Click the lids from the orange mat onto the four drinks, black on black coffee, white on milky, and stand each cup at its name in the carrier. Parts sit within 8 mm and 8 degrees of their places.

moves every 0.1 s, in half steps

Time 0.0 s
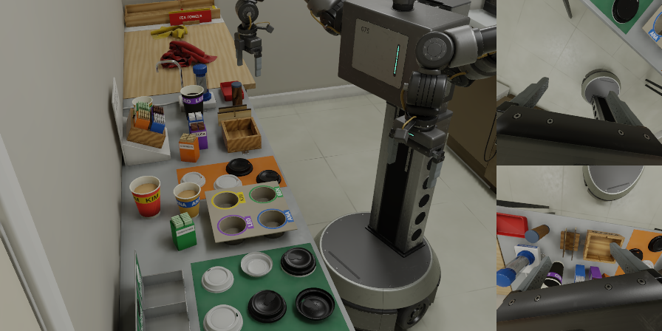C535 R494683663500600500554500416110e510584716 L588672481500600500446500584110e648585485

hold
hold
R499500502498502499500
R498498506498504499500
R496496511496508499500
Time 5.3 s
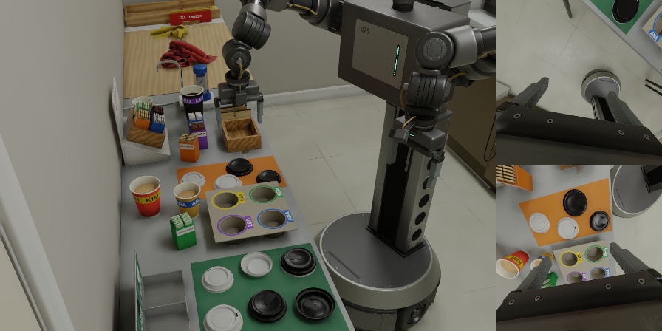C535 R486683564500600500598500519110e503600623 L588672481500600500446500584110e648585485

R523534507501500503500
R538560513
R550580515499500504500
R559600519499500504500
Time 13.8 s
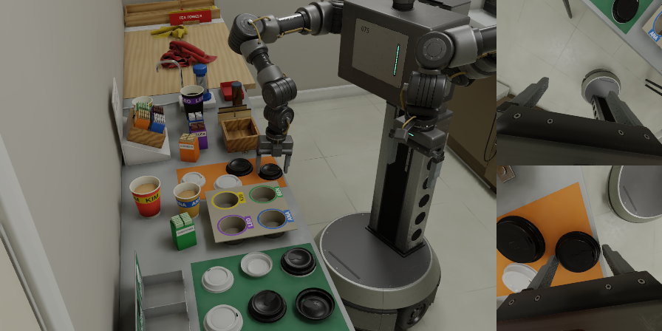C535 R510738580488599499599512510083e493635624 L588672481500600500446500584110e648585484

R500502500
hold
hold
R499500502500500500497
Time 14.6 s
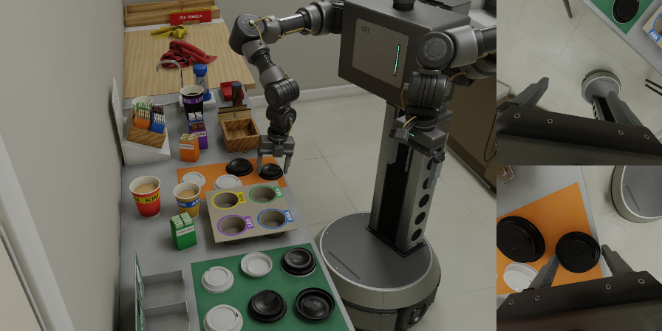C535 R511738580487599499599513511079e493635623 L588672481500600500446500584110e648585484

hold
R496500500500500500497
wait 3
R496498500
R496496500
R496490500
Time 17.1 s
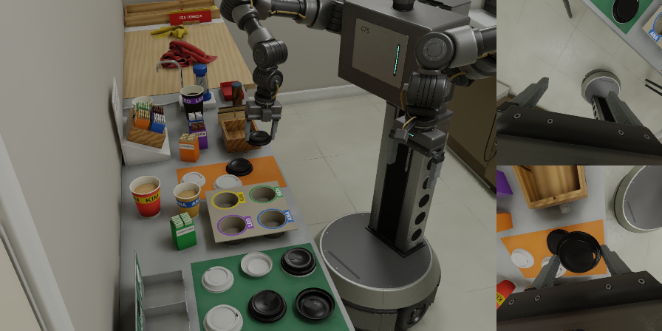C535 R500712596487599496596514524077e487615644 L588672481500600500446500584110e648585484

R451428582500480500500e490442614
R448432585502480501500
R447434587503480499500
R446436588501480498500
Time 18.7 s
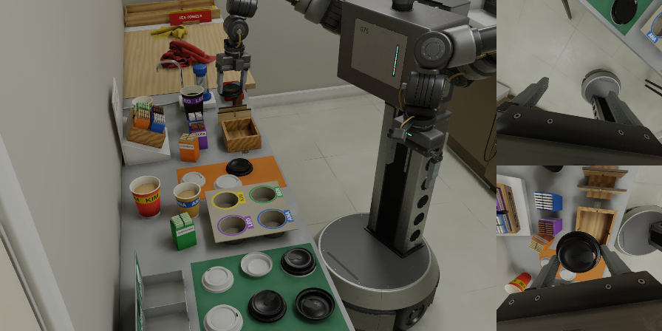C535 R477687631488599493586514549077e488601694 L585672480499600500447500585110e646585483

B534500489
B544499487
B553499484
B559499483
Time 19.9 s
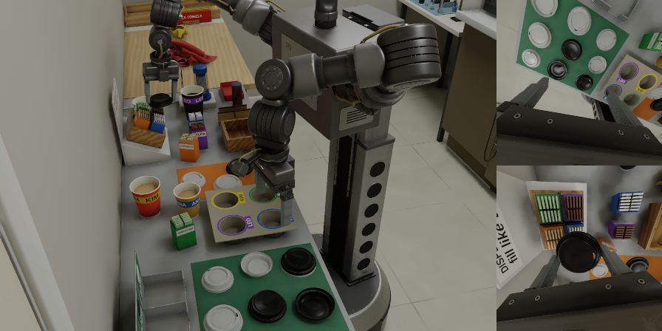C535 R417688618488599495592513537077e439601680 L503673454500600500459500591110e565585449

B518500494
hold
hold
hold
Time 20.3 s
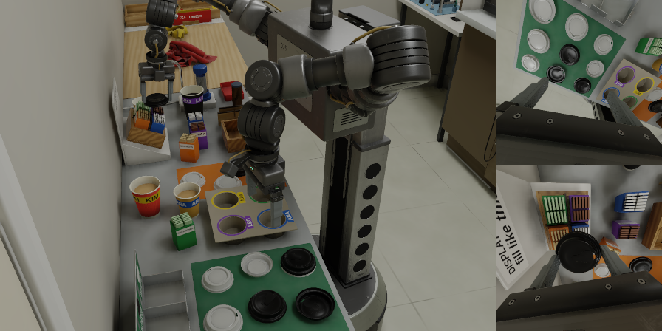C535 R416688619487599495592514536077e436601679 L500672453500600500460500592110e560585448

hold
hold
hold
hold
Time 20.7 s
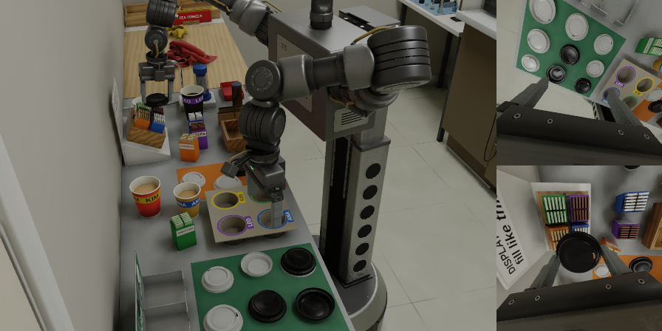C535 R415688619487599495592514536077e436601679 L500672453500600500460500592110e560585448

hold
hold
hold
hold
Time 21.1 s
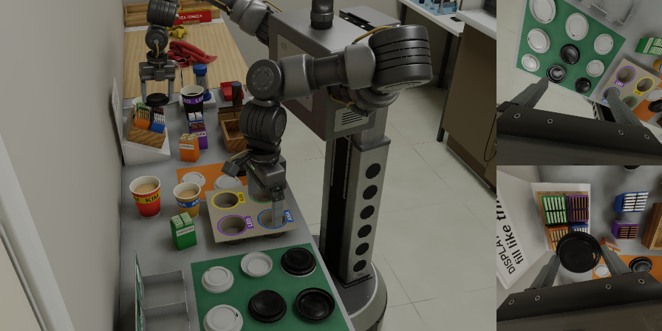C535 R415688619487599495592514536077e436601679 L500672453500600500460500592110e560585448

R494500515500496500500
R487498534500492500500
R477496560500488500500
R469498578500484500500
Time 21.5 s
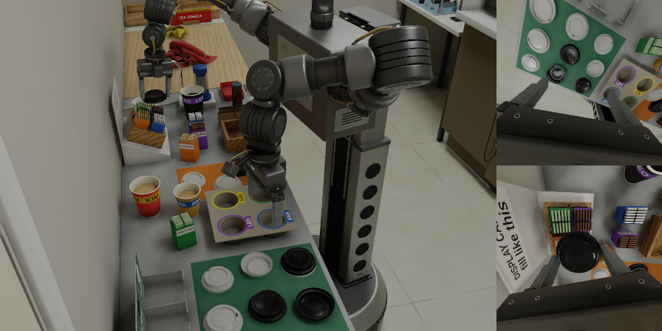C535 R412687627488599494590514542077e438603685 L500672453500600500460500592110e560585448

R460502596500480500500
R456506607500476500500e537528575
R455510611500476500500
R454514613502476501500
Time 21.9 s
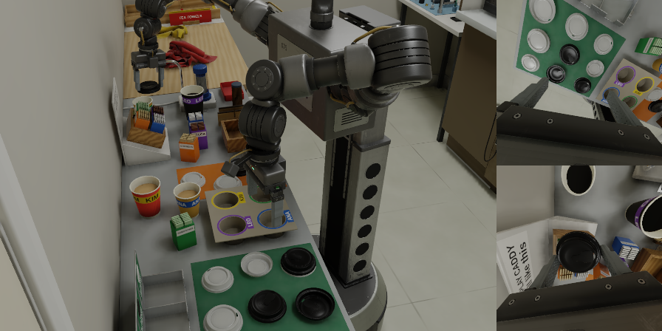C535 R403689648489599492582514556077e445609701 L500672453500600500460500592110e560585448

R455520611502476501500
R456526607502476501500
R462534592502478501500e520526531
R469540574502482501500e512522520
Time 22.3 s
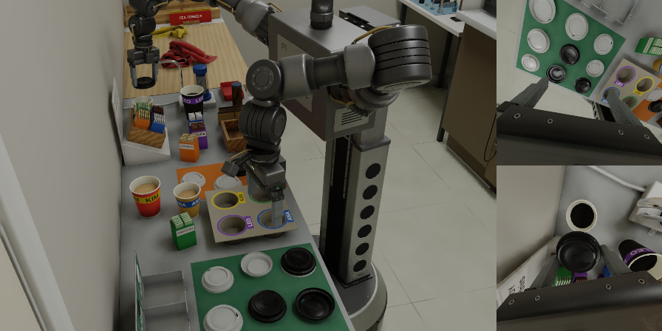C535 R395695669491599491572513568077e450616710 L500672454500600500460500592110e560585448

R478540551502488501500e505518510
R485538533500492500500
R494532515
R498528506
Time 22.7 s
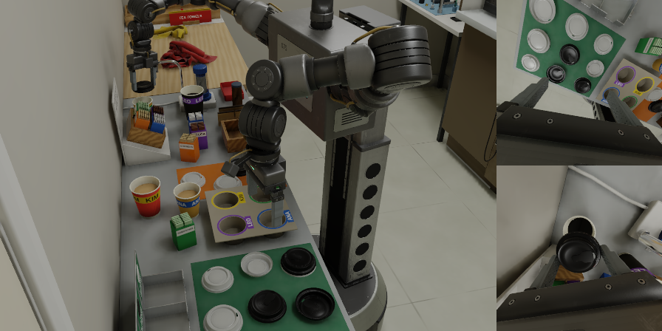C535 R393702675491599490569513571077e451620711 L500672453500600500460500592110e560585448

R500522500
R500516500e499518504
R500510500
R500506500
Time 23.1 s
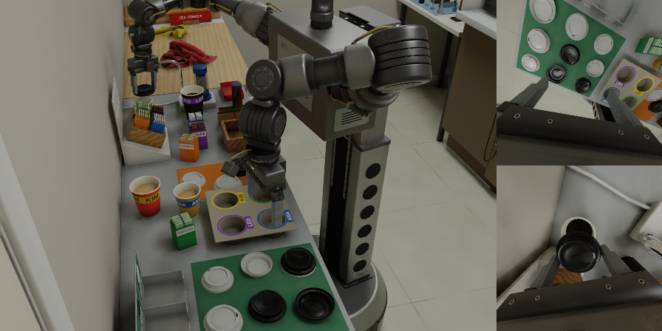C535 R393705675491599490569513571077e450623711 L500672453500600500460500592110e560585448

hold
hold
R500500500
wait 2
R494510504
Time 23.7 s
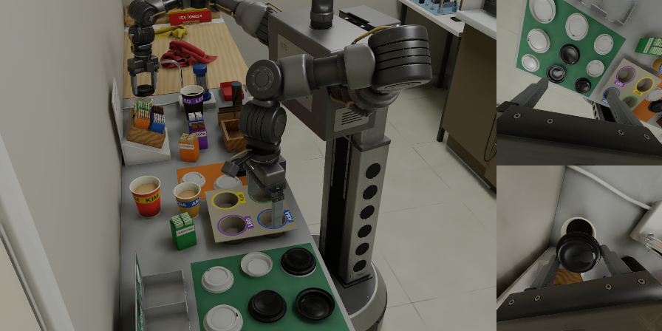C535 R393705675491599490569513571077e450623711 L500672453500600500460500592110e560585448

R488522508
R482538514e490522494
R479546515e488528493
R485542511
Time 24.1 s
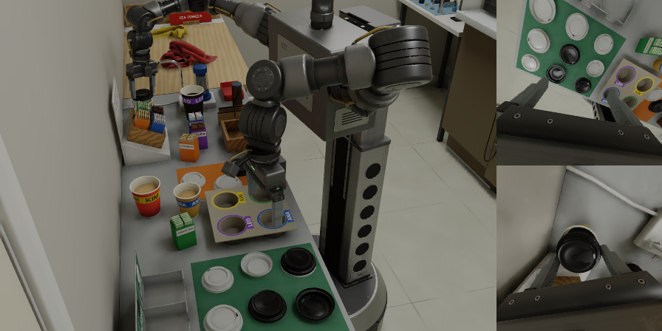C535 R389712677491599490569513571077e448627710 L500672453500600500460500592110e560585448

R494530504
R500518500
R503510499501500503509e501514503
R500504500
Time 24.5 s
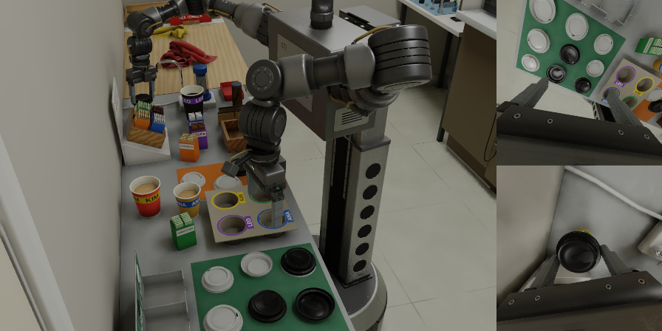C535 R389716678491599490569513571077e447629710 L500672453500600500460500592110e560585448

R500504500500500500500
hold
hold
hold
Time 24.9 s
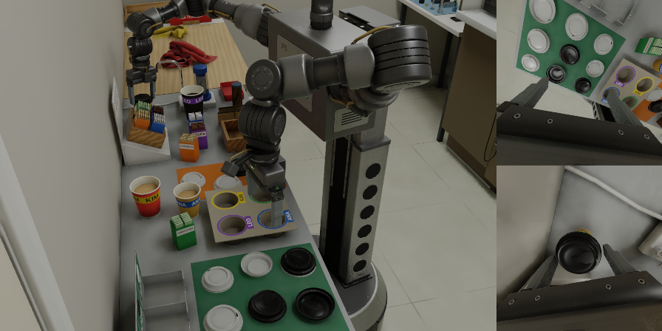C535 R389717678491599490569513571086e447630710 L500672453500600500460500592110e560585448

hold
hold
R500490500
R500480500501500498500
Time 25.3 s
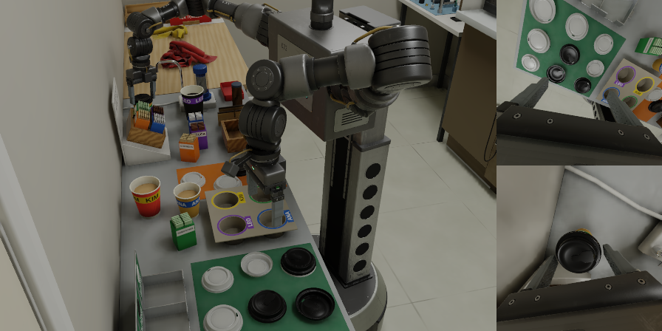C535 R389716678491599491569513571086e448630710 L500672453500600500460500592110e560585448

R498474499511500489500
R496476499520500482500
R495484496517500485500
hold
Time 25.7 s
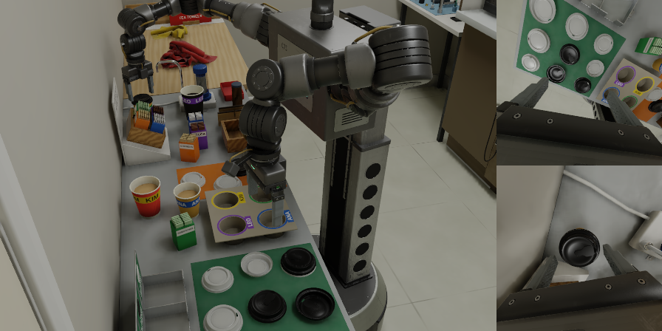C535 R388712677499600499569501572086e441626702 L500672453500600500460500592110e560585448

hold
R503500503500500500460
R501500503500500500460
R500500500500500500460
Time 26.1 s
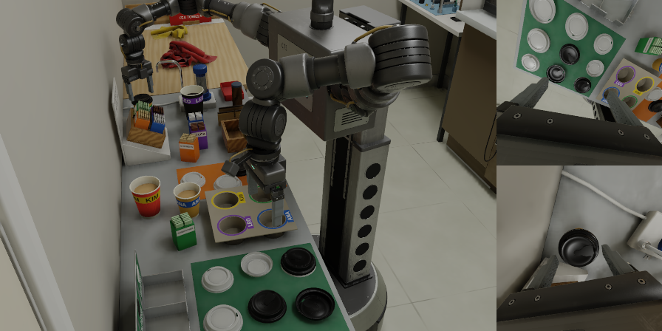C535 R388712678500600500569500572075e441625701 L500672454500600500460500592110e560585448

R499500497500500500469
hold
hold
hold
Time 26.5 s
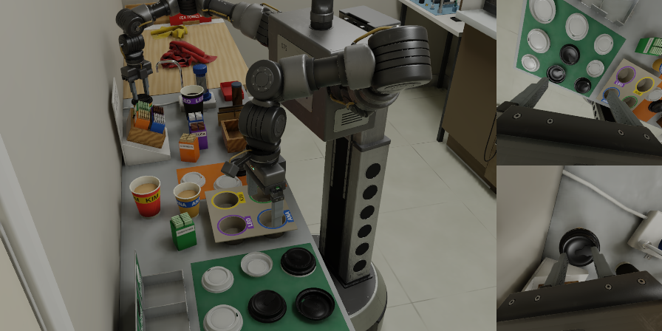C535 R388712677500600500569500572044e441625701 L500672453500600500460500592110e560585448

R500506500
R500512500
R500516500
R500518500
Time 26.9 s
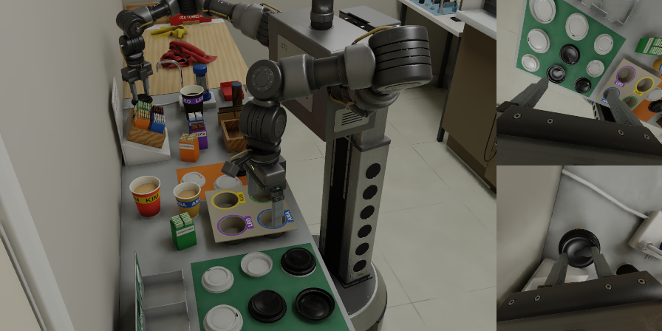C535 R388713677500600500569500572044e441626701 L500672453500600500460500592110e560585448

R501526503
R499532502
R501534503
hold
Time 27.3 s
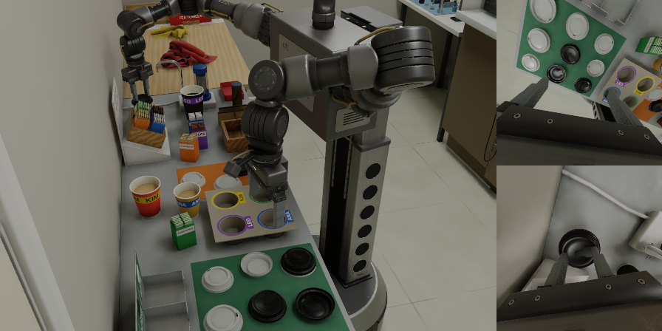C535 R388713677499600500570500572044e441626701 L501672453499600500460500592110e560585448

hold
R501514503
R503490499499498497500
R508454486499490497500
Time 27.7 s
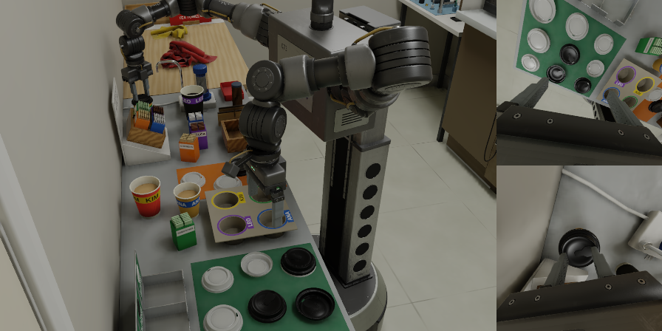C535 R388712677500600500569500573044e441626701 L500672453500600500460500592110e560586448

R516416470500480500538e510456502
R532396446499464502500e511432494
R542398424499450502500e512420485
R550430406500436500500e506434479
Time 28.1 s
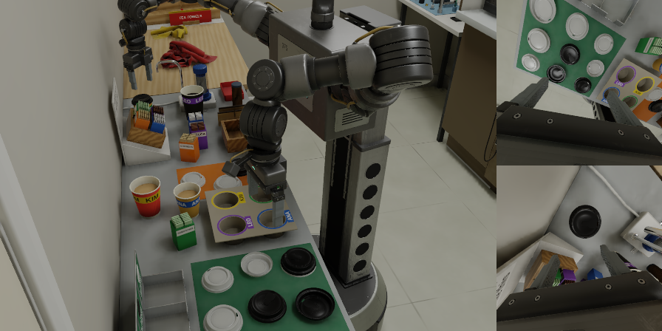C535 R395693665499600500546501589082e443615701 L501672453500600500460500592110e560585448

R554464394498428499500e495456470
R558490390499424497500
R561498387498422499500
R564500385498422499500
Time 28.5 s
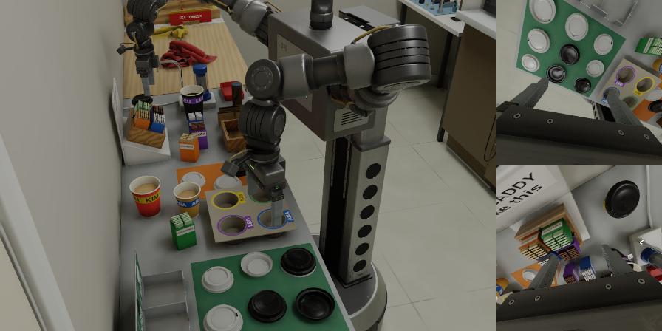C535 R406690643499600499495501600082e441607693 L500672453500600500460500592110e560585448

R561500387496422499500e475476439
R560500384497422497500
R561502387499422497500
R561502387499422497500
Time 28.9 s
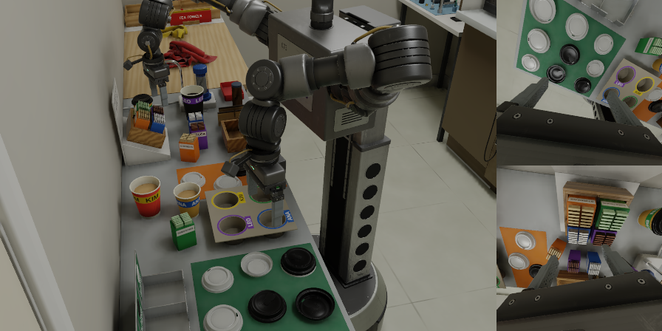C535 R418690620501600499444501583082e435602679 L500672453500600500460500592110e560585448

R561500387497424497500e478478403
R562502385497424497500e480484398
R561506387496424499500e481496394
R559534392499426497500
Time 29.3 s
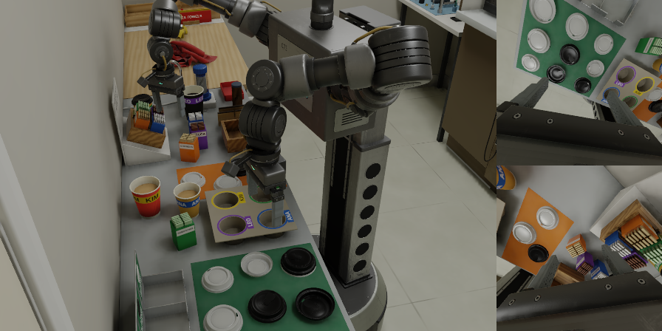C535 R431691597503600499410503543082e431599659 L500672453500600500460500592110e560585448

R554566399499430497500
R549592407499436497500
R546600415498442499500
R539596427498450499500
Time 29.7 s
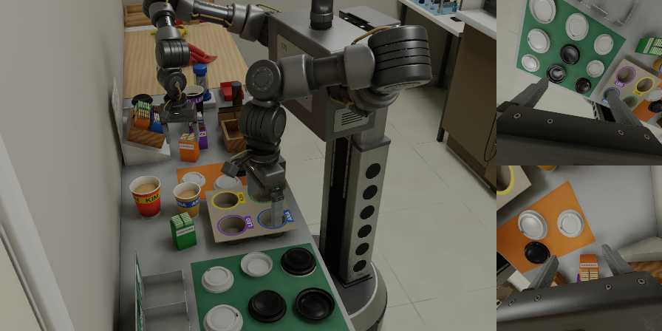C535 R440709579505600501400505500082e426609635 L500672453500600500460500592110e560585448

R532586440498460499500e497558415
R522568459498472499500e502542439
R515554474498482499500e500538461
R507542488498490499500e500530478
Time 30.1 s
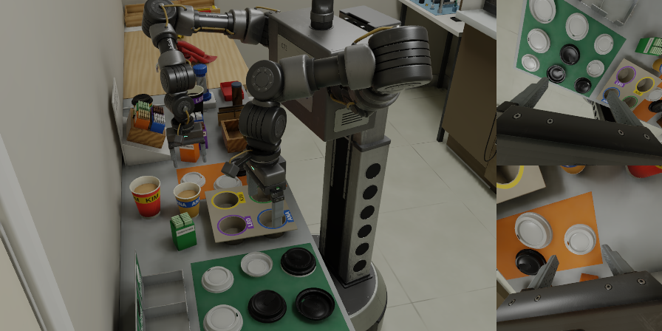C535 R445722571505600501402505482082e426619621 L500672453500600500460500592110e560585448

R501532496e497526492
R499522502
R499516502
R500510500
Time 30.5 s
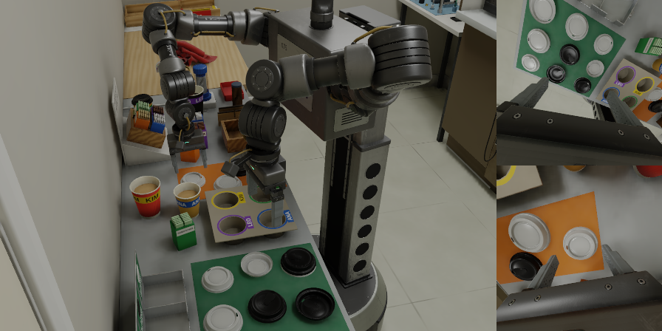C535 R445727571505600501402505481082e426623619 L500672453500600500460500592110e560585448

R500506500
hold
hold
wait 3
R499514502
